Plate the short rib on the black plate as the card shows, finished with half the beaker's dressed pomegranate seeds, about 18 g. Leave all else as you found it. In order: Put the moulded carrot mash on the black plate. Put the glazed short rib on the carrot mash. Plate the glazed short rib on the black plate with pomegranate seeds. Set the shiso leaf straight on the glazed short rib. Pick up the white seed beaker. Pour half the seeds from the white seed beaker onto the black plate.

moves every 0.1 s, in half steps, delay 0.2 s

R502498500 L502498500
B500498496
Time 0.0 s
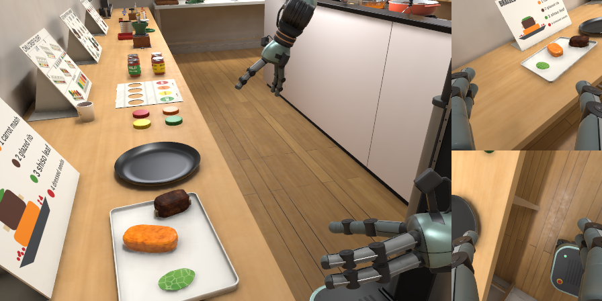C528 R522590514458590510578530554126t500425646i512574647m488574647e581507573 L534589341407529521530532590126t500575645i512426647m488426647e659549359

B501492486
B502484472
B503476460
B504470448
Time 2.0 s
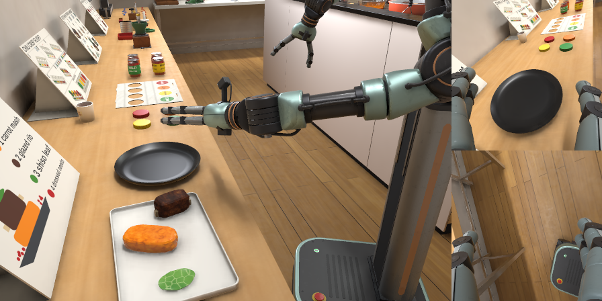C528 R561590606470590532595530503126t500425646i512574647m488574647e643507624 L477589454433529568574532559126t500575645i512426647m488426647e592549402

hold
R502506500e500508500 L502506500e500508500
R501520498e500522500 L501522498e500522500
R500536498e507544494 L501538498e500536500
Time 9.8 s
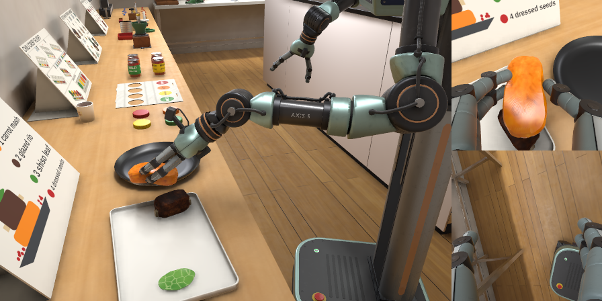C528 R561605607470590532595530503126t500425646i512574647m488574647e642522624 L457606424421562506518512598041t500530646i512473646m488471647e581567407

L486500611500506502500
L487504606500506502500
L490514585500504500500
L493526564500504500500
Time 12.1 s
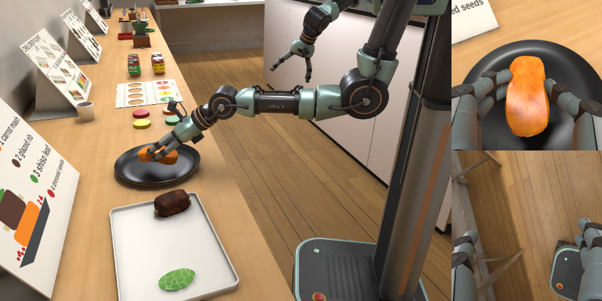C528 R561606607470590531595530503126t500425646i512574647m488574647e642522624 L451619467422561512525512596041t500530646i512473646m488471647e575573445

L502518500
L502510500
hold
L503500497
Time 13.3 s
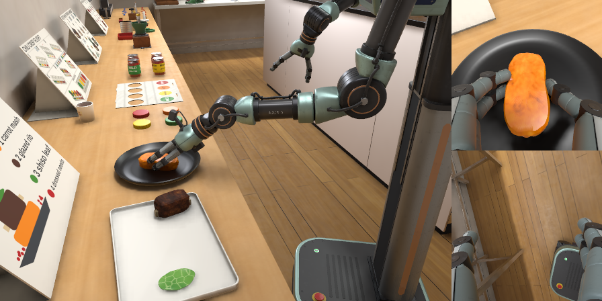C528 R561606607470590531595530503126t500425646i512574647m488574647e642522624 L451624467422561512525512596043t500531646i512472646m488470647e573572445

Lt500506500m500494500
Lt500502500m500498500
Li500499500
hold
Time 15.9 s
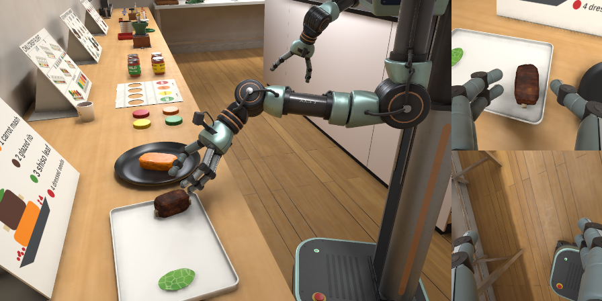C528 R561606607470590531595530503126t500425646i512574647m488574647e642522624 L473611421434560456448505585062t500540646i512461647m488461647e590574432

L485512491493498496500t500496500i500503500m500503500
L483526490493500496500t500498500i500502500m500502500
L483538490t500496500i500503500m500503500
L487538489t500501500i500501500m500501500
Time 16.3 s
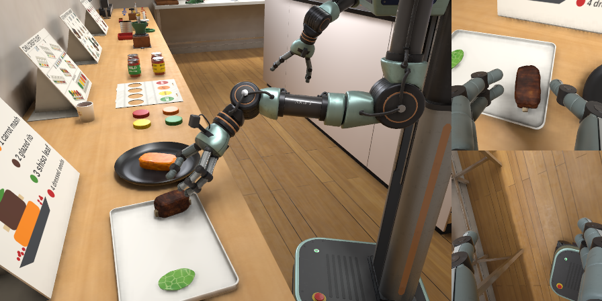C528 R561605607470590531595530503126t500425646i512574647m488574647e642522624 L471613420435560453447509584060t500538646i512462647m488462647e587574433

L492534492t500501500
L495528495t500501500
L497524497
hold
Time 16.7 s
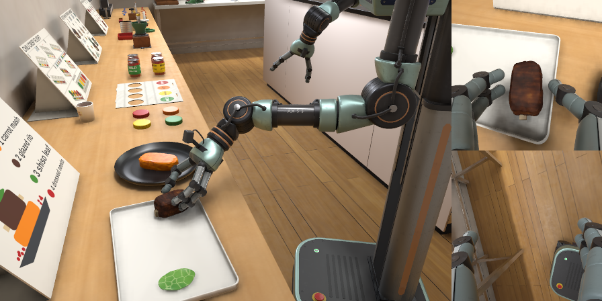C528 R561605607470590531595530503126t500425646i512574647m488574647e642522624 L468621418436560453447510584058t500538646i512463647m488463647e583574432

L503504497
hold
Lt500496500i500504500m500504500
Lt500488500i500512500m500512500
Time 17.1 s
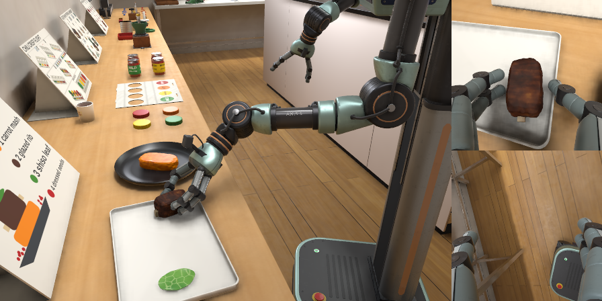C528 R561606607470590531595530503126t500425646i512574647m488574647e642522624 L467623418435560453447510584057t500538645i512463647m488463647e582573432

Li500512500m500512500
Lt500488500i500512500m500512500
Lt500497500i500502500m500501500
Lt500494499i500505499m500505499
Lt500492498i500506498
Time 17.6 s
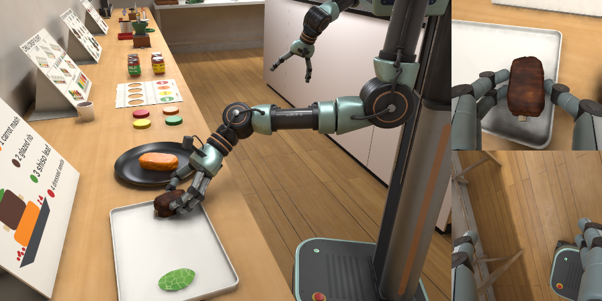C528 R561606607470590531595530503126t500425646i512574647m488574647e642522624 L467623418436560453447510584042t500530646i512471647m488472647e582574432

hold
Lt500493498
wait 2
L502486500
L504468501
L503450503
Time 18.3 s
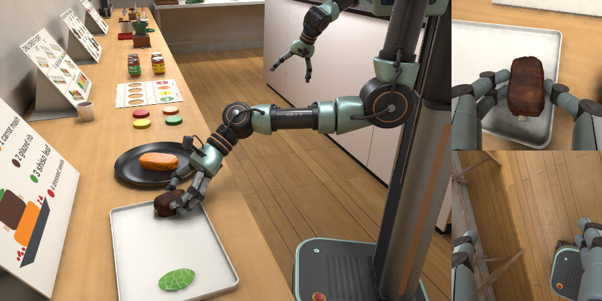C528 R561605607470590531595530503126t500425646i512574647m488574647e642522624 L468623418436560453447510584041t500530646i512471647m488472647e582573432

L504438509500502500500
L501438520500508500500
L494442532500516500500
L485454549500524500500
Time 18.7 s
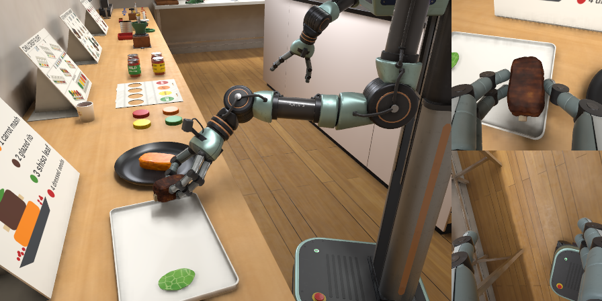C528 R561605607470590531595530503126t500425646i512574647m488574647e642522624 L468612420435560454449510585041t500530646i512471647m488472647e584574432

L479468567500532502500
L474482579500538502500
L470492588500542500500
L469496590500544500500
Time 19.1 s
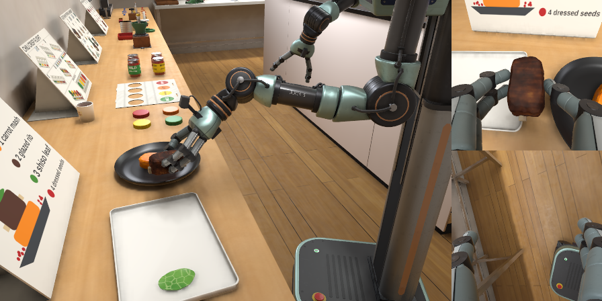C528 R561605607470590531595530503126t500425646i512574647m488574647e642522624 L464604433427560468467510594041t500530646i512471647m488472647e585574436

L468496588500544502500
L469496584500542502500
L473500575500538500500
L480510561502532500500
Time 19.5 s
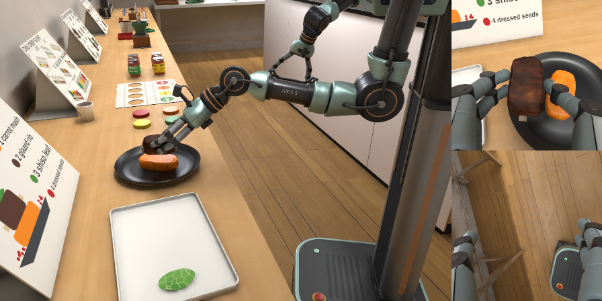C528 R561606607470590531595530503126t500425646i512574647m488574647e642522624 L456603453420560493499511599041t500530646i512471647m488472647e582574443

L484522545502524500500
L492528527502514500500
L499522511
L502512500
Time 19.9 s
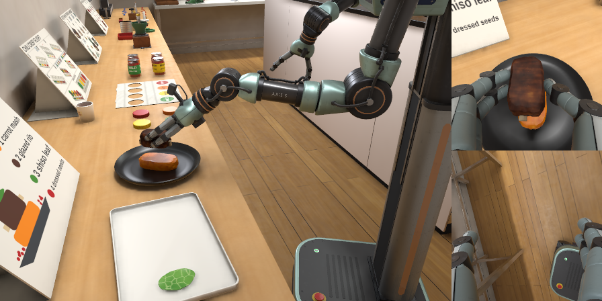C528 R561606607470590531595530503126t500425646i512574647m488574647e642522624 L452607466421560510520510597041t500530646i512471647m488472647e577573446

hold
hold
hold
L501508498498502500500
L501518498
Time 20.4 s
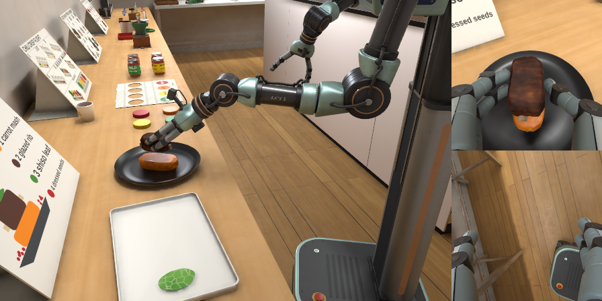C528 R561606607470590531595530503126t500425646i512574647m488574647e642522624 L452610467421560511521510597041t500530646i512471647m488472647e576573446

L503522497
L503520497500500502500
L501516498
L502514500
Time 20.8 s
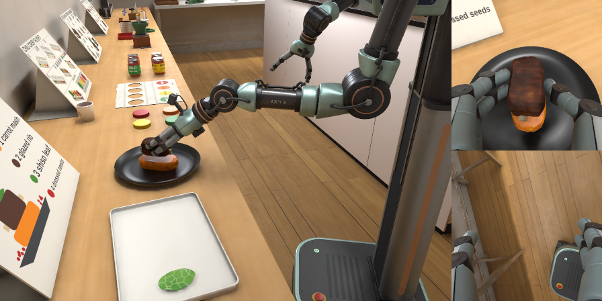C528 R561606607470590531595530503126t500425646i512574647m488574647e642522624 L452614467421560511522511597041t500530646i512471647m488472647e576573446

L502506500
hold
L501498498
hold
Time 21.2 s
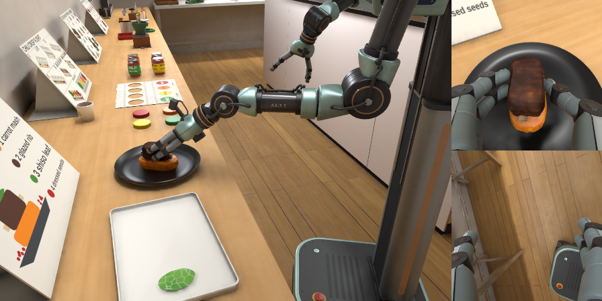C528 R561606607470590531595530503126t500425646i512574647m488574647e642522624 L452616467421560511522511597041t500530646i512471647m488472647e576573446

Li500505499
L501498498t500497499i500502499m500502499
Lt500503500i500497500m500496500
Lt500507500i500493500m500492500
Lt500507500i500493500m500492500
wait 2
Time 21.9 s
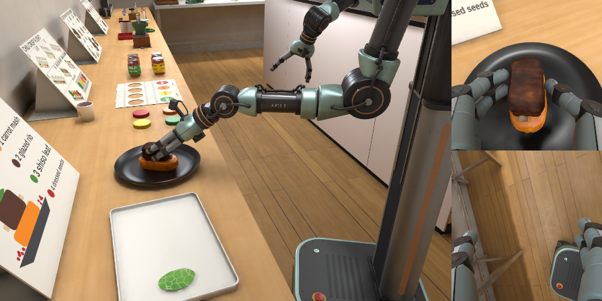C528 R561606607470590531595530503126t500425646i512574647m488574647e642522624 L452616467421560511522511597050t500534646i512467647m488467647e576573446

Li500499500m500499500
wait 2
L506484499
L511466495
L516448490500502498500
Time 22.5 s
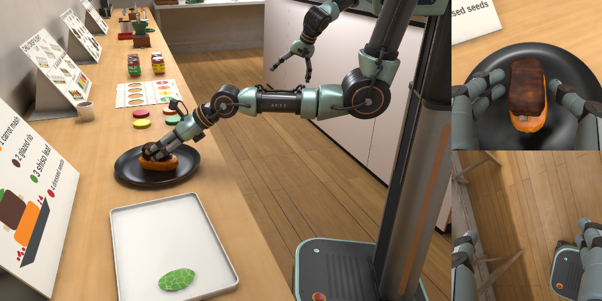C528 R561606607470590531595530503126t500425646i512574647m488574647e642522624 L452616467421560511522511597057t500537646i512464647m488463647e576573446

L521436478499504494500t500504500i500496500m500497500
L524448447493510489500
L524470416489518482500
L523490391486524477500
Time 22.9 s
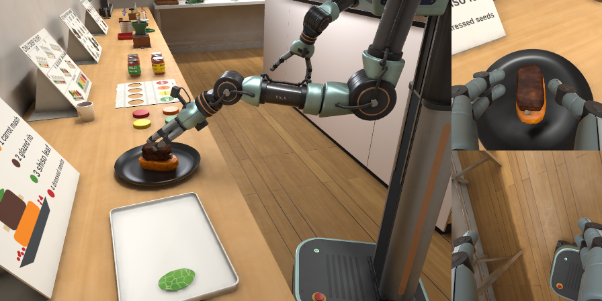C528 R561606607470590531595530503126t500425646i512574647m488574647e642522624 L455606465422561512523511597058t500538646i512463647m488463647e579573444

L522502379483526473500
L523508375483528471500
L523508377483528471500
L523508377481528472500
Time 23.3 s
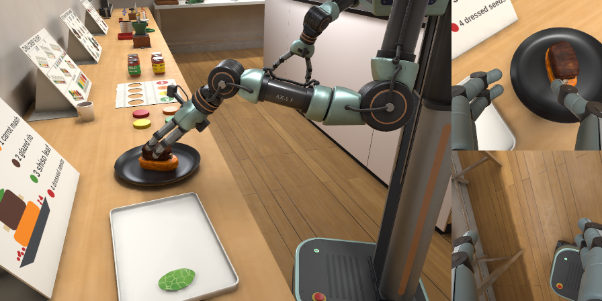C528 R561606607470590531595530503126t500425646i512574647m488574647e642522624 L460603446433573516538515591064t500541646i512460647m488461647e575570417

L523508377481530472500
L523508377481530472500
L524508379481528472500
L522508379481528472500
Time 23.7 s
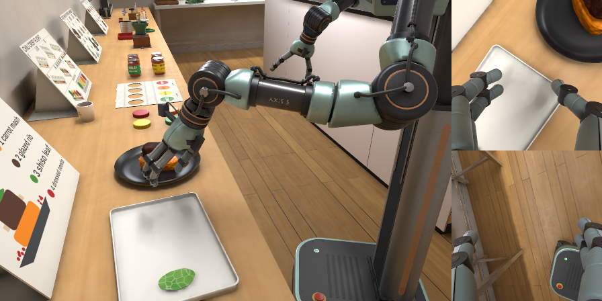C528 R561605607470590531595530503126t500425646i512574647m488574647e642522624 L465606416457589516563517576064t500541646i512460647m488461647e569556393

L522510381483528471500
L522510381481526472500
L523510391482524476500
L518516407485522479500
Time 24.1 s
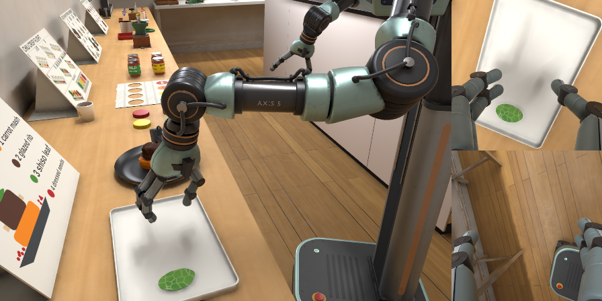C528 R561605606470590532595530503126t500425646i512574647m488574647e642522624 L471609388480597511581510558064t500541646i512460647m488461647e562547386

L516524430488516484500
L509528463492510492500
L504524484495504495500
L503514495
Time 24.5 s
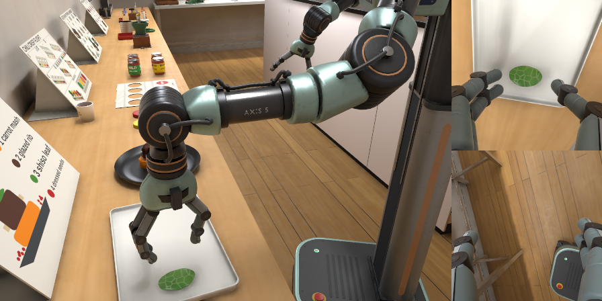C528 R561605606470590532595530503126t500425646i512574647m488574647e642522624 L475613368497600502590502544064t500541646i512460647m488461647e553544387

hold
hold
hold
hold
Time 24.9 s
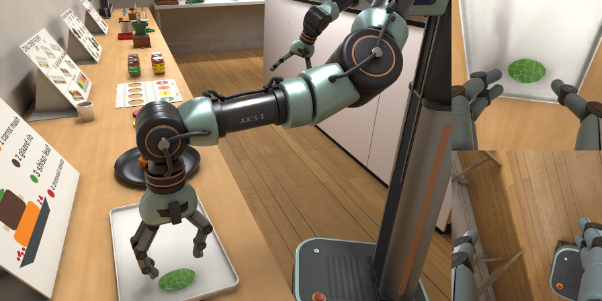C528 R561605606470590532595530503126t500425646i512574647m488574647e642522624 L475616366499600500591501542064t500541646i512460647m488461647e551544389

hold
L500498502
hold
hold
hold
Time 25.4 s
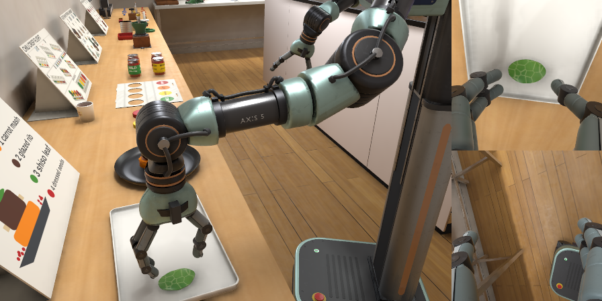C528 R561605606470590532595530503126t500425646i512574647m488574647e642522624 L475616366499600500591501542064t500541646i512460647m488461647e551544389

L502512501
L504528501500500502500
L504532501
L502528501
L502524501
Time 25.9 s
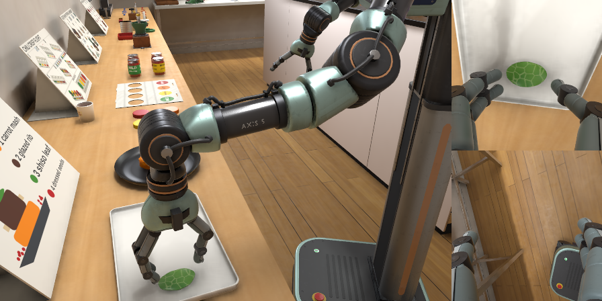C528 R561605606470590532595530503126t500425646i512574647m488574647e642522624 L476621366499600500591501542064t500541646i512460647m488461647e550545390

L504520499
L502510500
hold
Lm500499500
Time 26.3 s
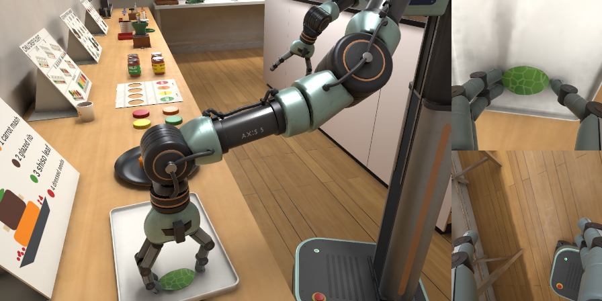C528 R561605606470590532595530503126t500425646i512574647m488574647e642522624 L476626366498600500591501542064t500542646i512460647m488461647e549546393

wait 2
Lt500499500
Lt500496500i500504500m500504500
Lt500488500i500512500m500512500
hold
Lt500488500i500512500m500512500
Lt500487500i500512500m500513500
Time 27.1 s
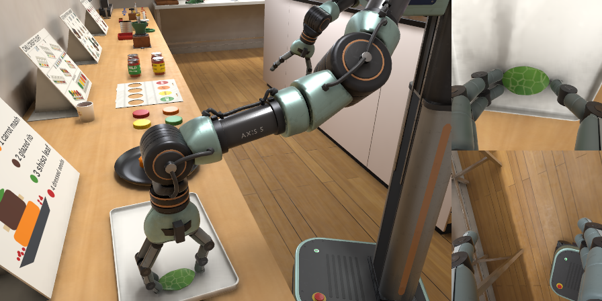C528 R561605607470590531595530503126t500425646i512574647m488574647e642522624 L476626366499600500591501542059t500539646i512463647m488463647e548546393

Lt500487500i500512500m500513500
Lt500487500i500512500m500512500
Lt500494500i500506500m500506500
Lt500494500i500506500m500505500
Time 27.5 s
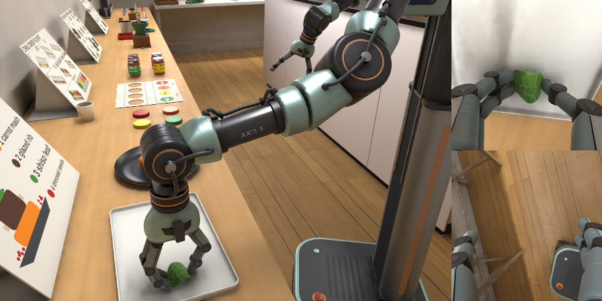C528 R561605607470590531595530503126t500425646i512574647m488574647e642522624 L476625366499600500591501542030t500525646i512478647m488479647e548546393

Lt500497499i500502499m500503499
Lt500494498i500504499m500505498
Lt500494498i500504499m500505498
Li500503499
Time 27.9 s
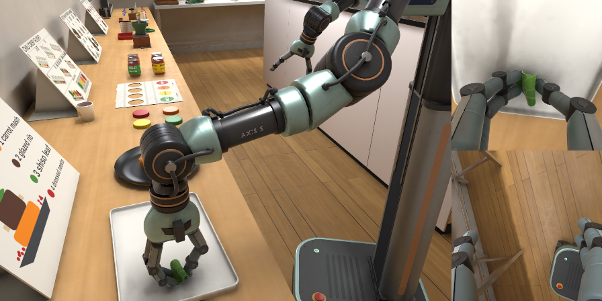C528 R561605607470590531595530503126t500425646i512574647m488574647e642522624 L476625366499600500591501542016t500518646i512485647m488485647e548546393

hold
L502498500
Lt500500501
Lm500500501
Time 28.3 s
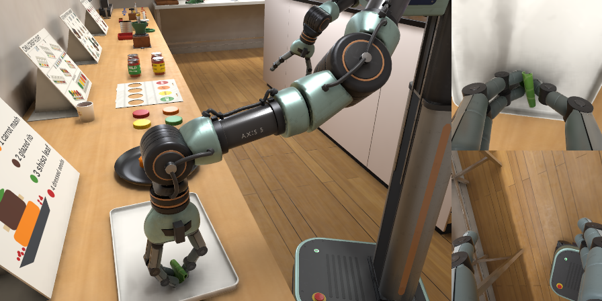C528 R561605606470590532595530503126t500425646i512574647m488574647e642522624 L476626366498600500591501542005t500512644i512489645m488491645e548546393

Li500500501
Lt500501500
hold
hold
Lt500501501i500499500
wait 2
L504500499
hold
L502502500500498500500
hold
L502498500
L502490500
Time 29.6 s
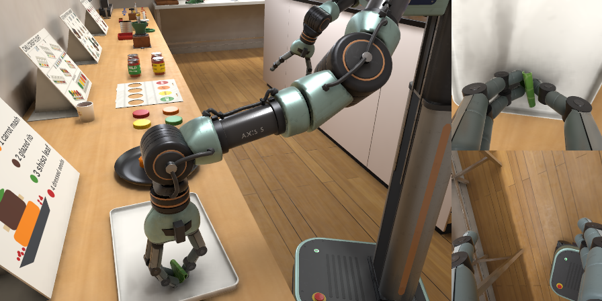C528 R561605607470590531595530503126t500425646i512574647m488574647e642522624 L476626366499600500590501543006t500512645i512488646m488490646e548546393

L502476500i500501500
R502498500 L500460502500500500500
L502448501
L500434510500502500500
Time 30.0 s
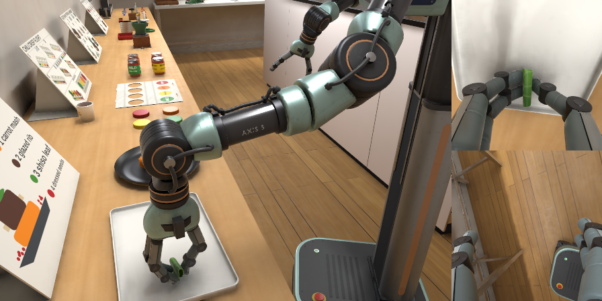C528 R561605606470590532595530503126t500425646i512574647m488574647e642522624 L476623366499600500590501543007t500513645i512488646m488490646e550546392

L496430524500504500500
L487436548502508500500
L483450574502514500500
L477468592500516500500
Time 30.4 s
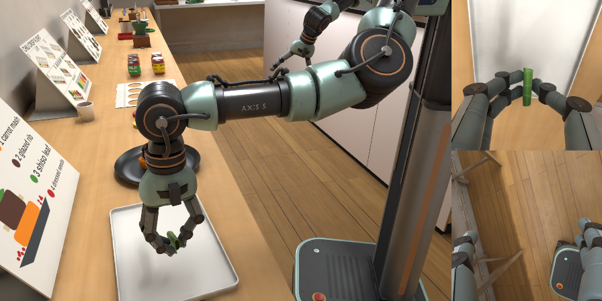C528 R561605606470590532595530503126t500425646i512574647m488574647e643522624 L475609370499600500591501541006t500513645i512489646m488490646e553544387

L474482603500518500500
L473488608500520500500
L475490607500520500500
L475488607500520500500
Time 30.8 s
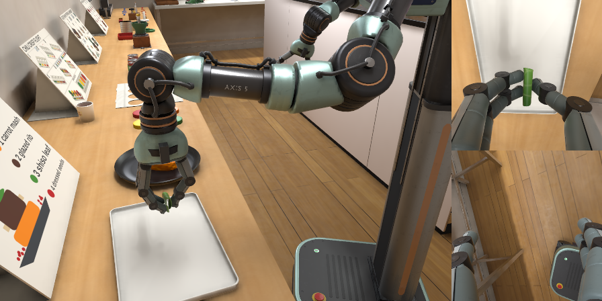C528 R561605606470590532595530503126t500425646i512574647m488574647e643522624 L469603391499600500596501529006t500513645i512489646m488490646e550548394

L475488605500518500500
L476490603500518500500
L476490603500520500500
L475490605502520500500
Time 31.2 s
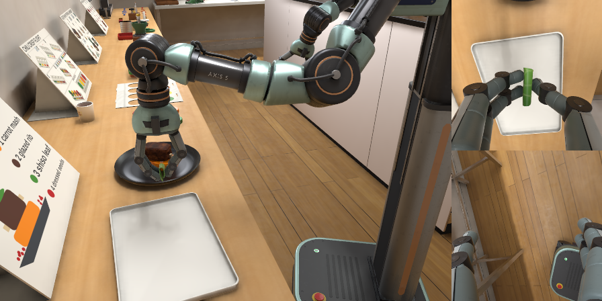C528 R561605606470590532595530503126t500425646i512574647m488574647e643522624 L463601415499600500599501514006t500513645i512489646m488490646e544554410

L475490605500518500500
L475490607500520500500
L476490605500520500500
L476490601500518500500
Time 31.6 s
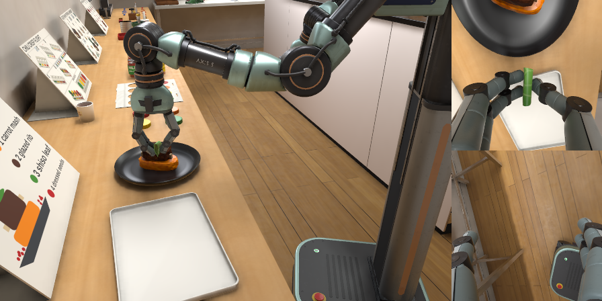C528 R561605606470590532595530503126t500425646i512574647m488574647e643522624 L457599438499600500600501499006t500513645i512489646m488490646e537555428

L476492595500516502500
L481504581500514502500
L486518561500512500500
L492524535
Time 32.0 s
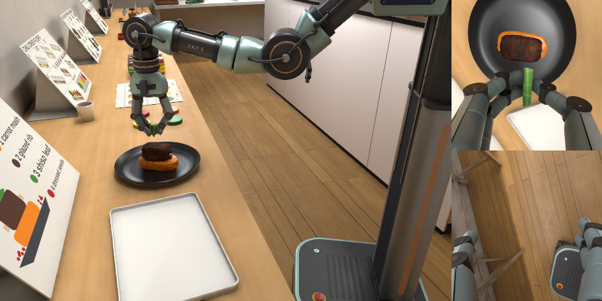C528 R561606607470590531595530503126t500425646i512574647m488574647e643522624 L452597460499600500599501486006t500513645i512489646m488490646e531550446

L499524513
L502514500
L501504498502502501500
hold
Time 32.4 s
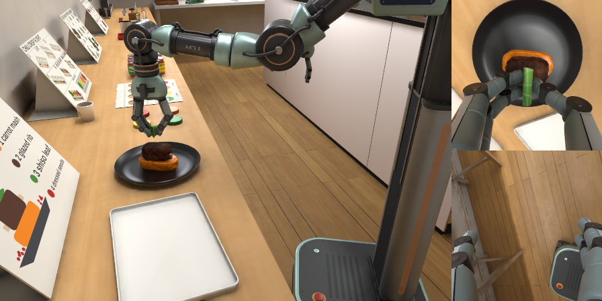C528 R561606607470590531595530503126t500425646i512574647m488574647e643522624 L450603467500600500598500482006t500513645i512489646m488490646e529547452

hold
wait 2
L501498496
hold
hold
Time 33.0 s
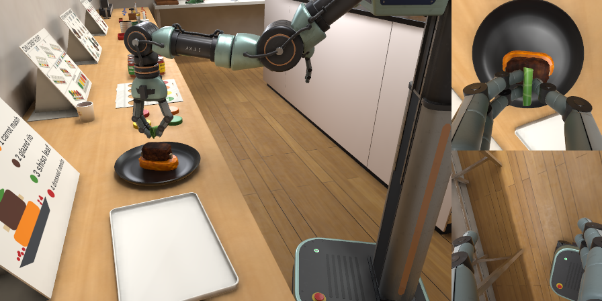C528 R561606607470590531595530503126t500425646i512574647m488574647e643522624 L450603467499600501598501481006t500513645i512489646m488490646e529547451

L503496497
hold
L501498498
hold
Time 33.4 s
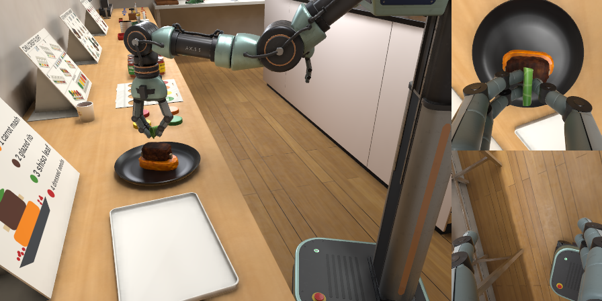C528 R561606607470590531595530503126t500425646i512574647m488574647e643522624 L450603467499600501598501481006t500513645i512489646m488490646e529547451

L501504498
L504512499
L504516499
L504518499
L501516498498500500500
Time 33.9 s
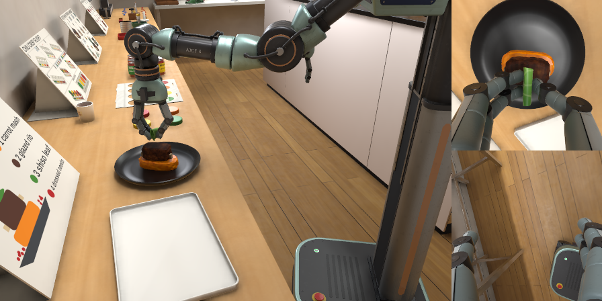C528 R561606607470590531595530503126t500425646i512574647m488574647e643522624 L450605467499600501598501481006t500513645i512489646m488490646e529547451

L501514498
L502508500
hold
L501500498
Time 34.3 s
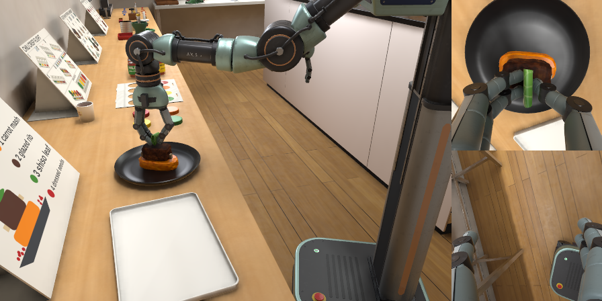C528 R561606607470590531595530503126t500425646i512574647m488574647e643522624 L450608467499600500598501481006t500513645i512489646m488490646e529547451

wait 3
Lt500502500i500498500m500498500
Lt500509501i500491501m500490501
Lt500516501i500483501m500482501
Lt500517500i500482500m500481500
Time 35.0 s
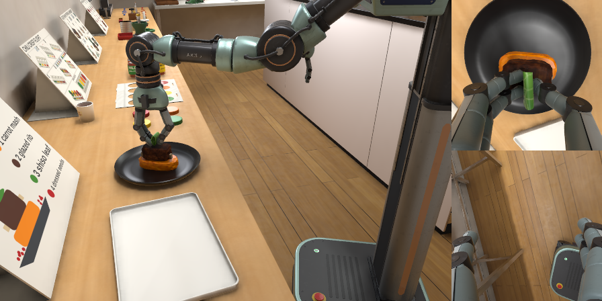C528 R561606607470590531595530503126t500425646i512574647m488574647e643522624 L450609467499600500598501481007t500513645i512489646m488490646e529547451

hold
hold
hold
hold
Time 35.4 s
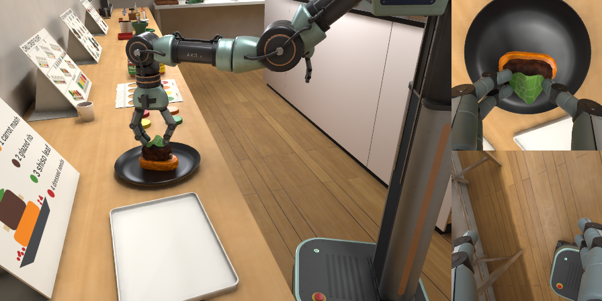C528 R561606607470590531595530503126t500425646i512574647m488574647e643522624 L450609467499600500598501481041t500530646i512472647m488472647e529547451

hold
hold
hold
hold
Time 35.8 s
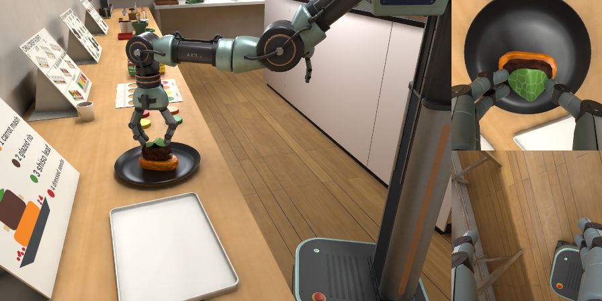C528 R561606607470590531595530503126t500425646i512574647m488574647e643522624 L450609467499600500598501481046t500532646i512469646m488469646e529547451

hold
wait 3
L503496497
L503494497
L501490498
